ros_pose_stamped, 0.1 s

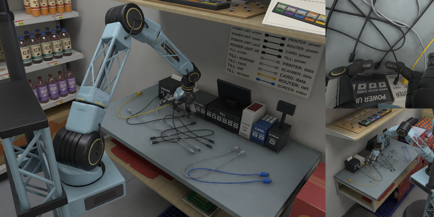R 711 295 43, 3 23 -97, -37 91 20, 27, tips 0 -26 158, 30 124 157, 0 23 160, -30 125 157. Base. Camera -126 -818 851, 47 73 -49, 85 -53 2
pose: {position: {x: 0.7110, y: 0.2946, z: 0.0435}, orientation: {x: -0.186, y: 0.976, z: 0.110, w: 0.036}}
gripper: {position: 0.0265}
thumb: {thumb_x: 0.0000, thumb_y: -0.0264, thumb_z: 0.1577}
index: {index_x: 0.0303, index_y: 0.1244, index_z: 0.1566}
middle: {middle_x: 0.0000, middle_y: 0.0234, middle_z: 0.1601}
ring: {ring_x: -0.0303, ring_y: 0.1245, ring_z: 0.1567}
base: {forward: 0.0000, left: 0.0000, turn_left: 0.000}

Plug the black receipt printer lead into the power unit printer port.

pose: {position: {x: 0.7191, y: 0.3090, z: 0.0302}, orientation: {x: -0.182, y: 0.977, z: 0.110, w: 0.037}}
thumb: {thumb_x: 0.0000, thumb_y: -0.0267, thumb_z: 0.1576}
index: {index_x: 0.0303, index_y: 0.1245, index_z: 0.1565}
middle: {middle_x: 0.0000, middle_y: 0.0233, middle_z: 0.1602}
ring: {ring_x: -0.0303, ring_y: 0.1249, ring_z: 0.1564}
base: {forward: -0.0001, left: 0.0000, turn_left: 0.000}
